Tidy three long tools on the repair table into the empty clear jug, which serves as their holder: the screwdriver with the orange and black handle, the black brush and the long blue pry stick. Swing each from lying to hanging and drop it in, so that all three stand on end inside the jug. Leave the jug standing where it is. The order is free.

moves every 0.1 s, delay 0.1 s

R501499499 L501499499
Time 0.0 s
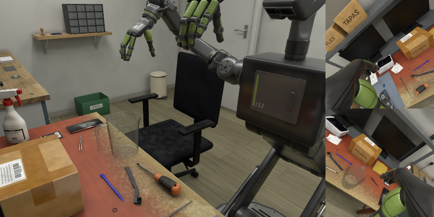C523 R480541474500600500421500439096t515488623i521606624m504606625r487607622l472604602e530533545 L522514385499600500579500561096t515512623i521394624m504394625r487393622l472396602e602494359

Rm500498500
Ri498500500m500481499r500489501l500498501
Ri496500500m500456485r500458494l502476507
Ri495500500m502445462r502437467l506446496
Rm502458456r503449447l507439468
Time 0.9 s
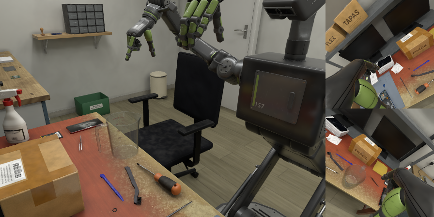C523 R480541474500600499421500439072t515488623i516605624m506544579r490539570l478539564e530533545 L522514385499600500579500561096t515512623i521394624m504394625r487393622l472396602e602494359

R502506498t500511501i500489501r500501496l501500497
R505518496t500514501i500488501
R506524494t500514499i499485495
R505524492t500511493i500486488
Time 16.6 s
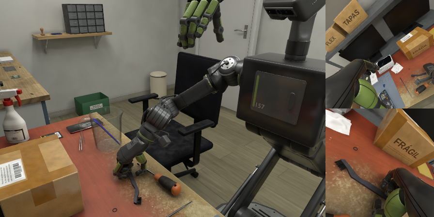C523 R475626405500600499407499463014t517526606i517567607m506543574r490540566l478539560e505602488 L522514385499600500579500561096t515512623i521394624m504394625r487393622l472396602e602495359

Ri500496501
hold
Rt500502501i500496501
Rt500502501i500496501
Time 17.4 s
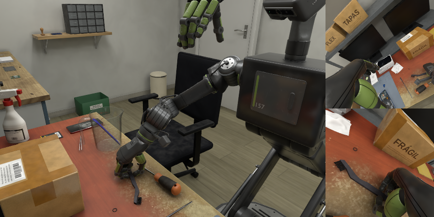C523 R474626404499600499407499463004t517533607i518560608m506543574r490540566l478539560e505602487 L522514384499600500579500561096t515512623i521394624m504394625r487393622l472396602e602495359

Rt502509495i502490495m500500497r500500497l501501498
Rt502515491i503485491
Rm500500497r500500497l501501497
R503499501t501516491i503485492m500500497r500500497
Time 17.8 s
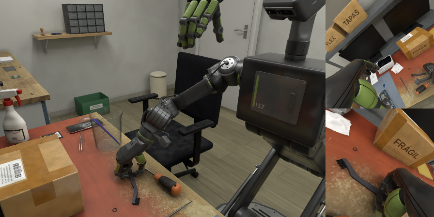C523 R475626404499600499407499463003t518534606i518559607m506544572r490540564l479540558e505602487 L522514384499600500579500561096t515512623i521394624m504394625r487393622l472396602e602495359

R503489501m500500497l500500498
R501476500m500500497r500500497l500500498
R500464500
R500457500502499501500m500500497r500501497l500501498e488481490
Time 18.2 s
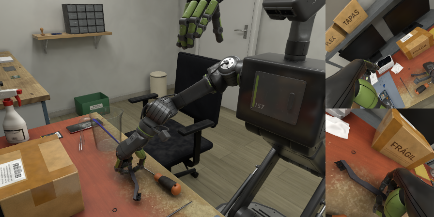C523 R475620405500600500407500463003t518534606i519559608m506544568r490540560l479540555e504601486 L521514384499600500579500561096t515512623i521394624m504394625r487393622l472396602e602495359

R500454501506495504500e486476487
R500454501510492507500i503484490m500500497r500501498l500501498e486473485
R500457501512491509500e487473485
R499462502513490509500m500501498r500501498l500501498
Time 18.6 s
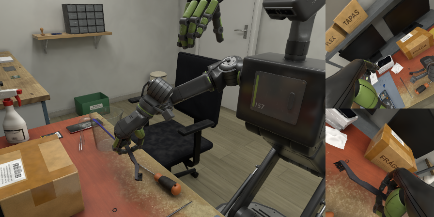C523 R474601406491599510410497456003t517534606i519559608m506544565r490541558l478541553e498591481 L522514384499600500579500561096t515512623i521394624m504394625r487393622l472396602e602494359

R498463503513490510500
R498464503512490510500e490467496
R498465504512490510500m500501499r499501499e489458503
R496465506512490510500e491457506
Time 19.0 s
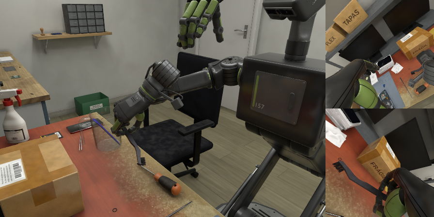C523 R472585408474593526419493442003t517534606i519559608m506545563r490542556l478542551e494578477 L522514384499600500579500561096t515512623i521394624m504394625r487393622l472396602e602494359

R495466507513490510500e494459508
R494466509513490510500e497460510 Le500500499
R492467511512490509500e499467511 Le500501499
R491469512512490509500e500479512
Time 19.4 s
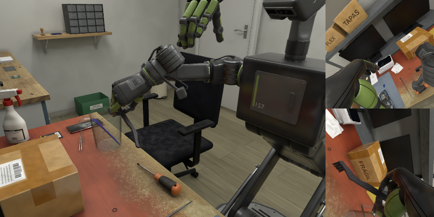C523 R468570412455581538430494429003t517534606i519559608m506545563r490542556l478542551e491559480 L522514384499600500579500561096t515512623i521394624m504394625r487393622l472396602e602494359

R490471514512490510500e501484513
R488473516512490510500e502485515
R486475519513490510500
R484479521513490510500
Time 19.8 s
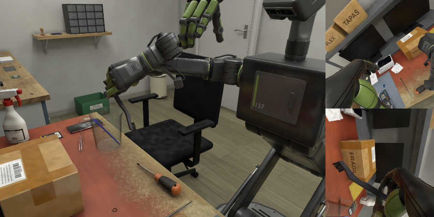C523 R462558419438565544442499419003t517534606i519559608m506545563r490542556l478542551e491551486 L522514384499600500579500561096t515512623i521394624m504394625r487393622l472396602e602494359

R482483523512490510500
R481488525513490511500
R480492527513490511500
R479497527513491510500
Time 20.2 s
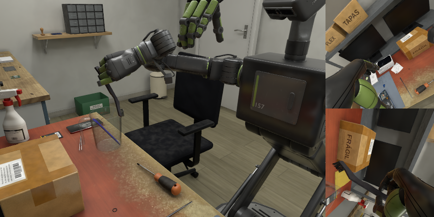C523 R453551430422545544455508411003t517534606i519559608m506545563r490542556l478542551e493549498 L522514384499600500579500561096t515512623i521394624m504394625r487393622l472396602e602494359

R478502528512491510500
R478506528511491509500
R479508527508494506500
R483507521504497504500
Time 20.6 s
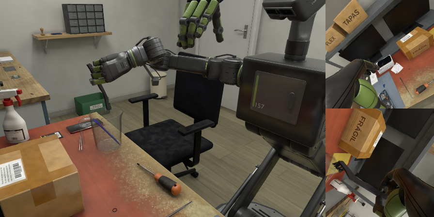C523 R442552442412526539465518408003t517534606i519559608m506545563r490542556l478542551e498553514 L522514385499600500579500561096t515512623i521394624m504394625r487393622l472396602e602495359

R493503510
R500500502
hold
hold
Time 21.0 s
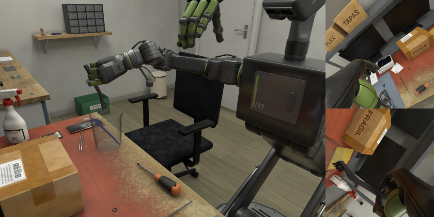C523 R438554446411524538466519408003t517534606i519559608m506545563r490542556l478542551e501555520 L522514384499600500579500561096t515512623i521394624m504394625r487393622l472396602e602495359

hold
R500512502
R499526504501500500500
R499536504
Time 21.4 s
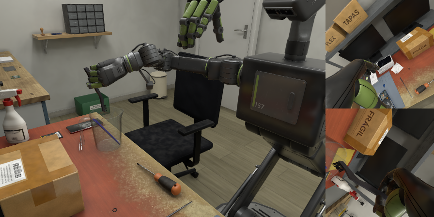C523 R438558446411524538466519408003t517534606i519559608m506545563r490542556l478542551e501555521 L522514384499600500579500561096t515512623i521394624m504394625r487393622l472396602e602495359

R500541504
R501539502
R501534502
R501527501
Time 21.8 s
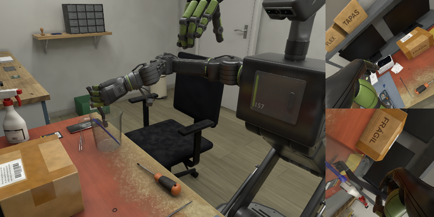C523 R437576448411524538466520408003t517534606i519559608m506545563r490542556l478542551e503560524 L522514384499600500579500561096t515512623i521394624m504394625r487393622l472396602e602495359

R501520500501500500500
R501509500
hold
hold
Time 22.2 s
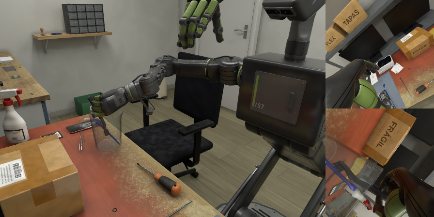C523 R437583448411524539466520408003t517534606i519559608m506545563r490542556l478542551e504562524 L522514384499600500579500561096t515512623i521394624m504394625r487393622l472396602e602495359

hold
Rt503515492r500501500
Rt502513493i502487492
Rt502510498i501491499m500498504
Rt501499510i499508514m499497522r500500501
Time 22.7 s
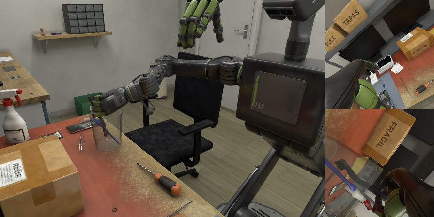C523 R437583448411524539466520408004t518534606i519559608m506545563r490543556l478542551e504562524 L522514384499600500579500561096t515512623i521394624m504394625r487393622l472396602e602495359

Rt499475519i500530519m498515550r500499502l500500501
Rt496458515i503544512m499547556r500499505l501498505
Rt499462507i504536502m499563539r500499506l501498506
Rt498479499i505518497m502548513r500499504l500499503
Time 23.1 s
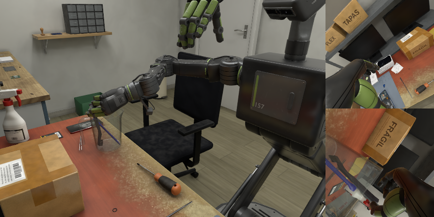C523 R437583448411524539466520408045t517513625i518587627m505557612r490542558l478541553e504562524 L522514384499600500579500561096t515512623i521394624m504394625r487393622l472396602e602495359

Rt499489497r500500502l500500502
Rm501507499r500500502l500500502
hold
Rr500500502
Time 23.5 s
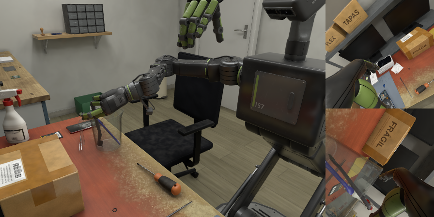C523 R437583448411524539466520408096t515489623i523603625m506605625r490542563l478540557e504562524 L522514384499600500579500561096t515512623i521394624m504394625r487393622l472396602e602495359

Rl501500501
Rr500499501
Rr500499501l500499501
Rl500499501
Rr500499501
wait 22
R503498499t500502501i500499500m500499500
R509493495t500518502i500489501m500488500
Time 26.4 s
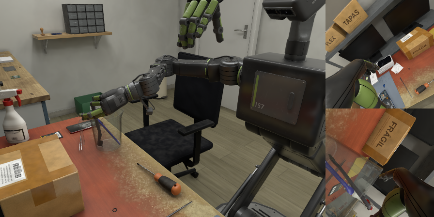C523 R437583448411524539466520408096t515487623i523604625m506606625r490540566l478539560e504562524 L522514384499600500579500561096t515512623i521394624m504394625r487393622l472396602e602495359

R518487489499500500500t500517502i501489500
R527486483497501498500m500489500
R532489478495503495500t500509499i500493499m500488500e488496479
R530493478493506492500t500509500i500489500m500488500
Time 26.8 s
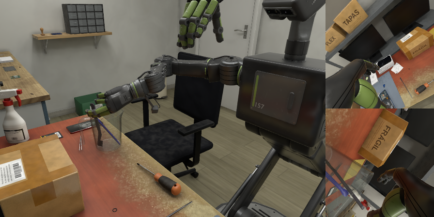C523 R444579444411526538466519408074t515504625i524592626m506594626r490540566l478539560e502562522 L522514384499600500579500561096t515512623i521394624m504394625r487393622l472396602e602495359

R526496480491507490500t500505500m500489500
R524499481489508489500t500504500i500496500m500495500
R523500481489508488500
R523501481489507488500t501513499i499495500m500495499r500501498l501501498
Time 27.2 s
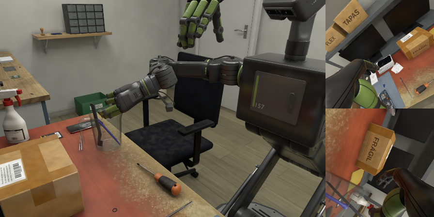C523 R456579435420543542459512410056t515511625i524582626m506581626r490540566l478539560e497561511 L522514384499600500579500561096t515512623i521394624m504394625r487393622l472396602e602495359

R523502481489508488500t500502500i500498500m500498500r500501500l501500500
R523504481489508488500t500510499i500493499m500494499r500500498l500500498
R522505482489508489500t499494500i501501500m500502500r500500501l500500501
R521505483489508489500i500502500
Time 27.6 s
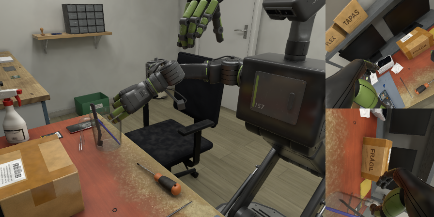C523 R466581427435563542451506413045t515518624i523578625m506578625r490541565l479539559e493562500 L522514384499600500579500561096t515512623i521394624m504394625r487393622l472396602e602495359

R522505482489507489500
R522506482489507489500e498504482
R521507482489507488500e498505486
R521508483489508488500
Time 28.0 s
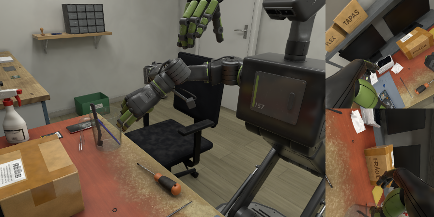C523 R476584419452580536442501419052t514513624i524580625m506580625r490541566l479539560e492565491 L522514385499600500580500561096t515512623i521394624m504394625r487393622l472396602e602494359

R521509484489508489500
R520509484489507489500e500502490
R519510484489507489500e500499493
R519511484489507489500e500504494
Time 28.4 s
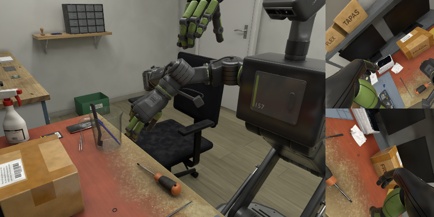C523 R486589412471592526433500426052t514513624i523580625m506580625r490541566l479539560e491567486 L522514384499600500579500561096t515512623i521394624m504394625r487393622l472396602e602494359

R519512485490506490500e501510493
R519513486493505493500e502513489
R516512487496503496500
R510507492498501498500
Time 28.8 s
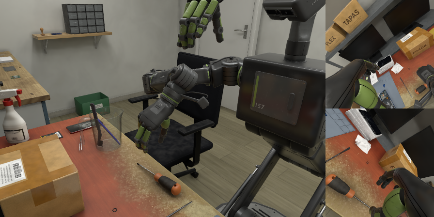C523 R494595405487598515426500433052t514513624i523580625m506580625r490541566l479539560e492571482 L522514384499600500579500561096t515512623i521394624m504394625r487393622l472396602e601495359

hold
R502499500
hold
hold
hold
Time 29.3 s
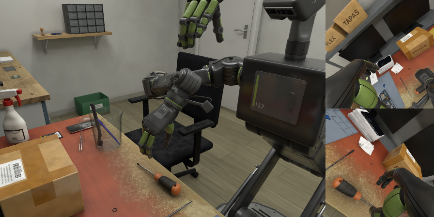C523 R497597403489598513425500433052t514513624i523580625m506580625r490541566l479539560e492573480 L522514384499600500579500561096t515512623i521394624m504394625r487393622l472396602e601494359

R508504492
R515510485
R519517481500499500500
R519522480500498501500
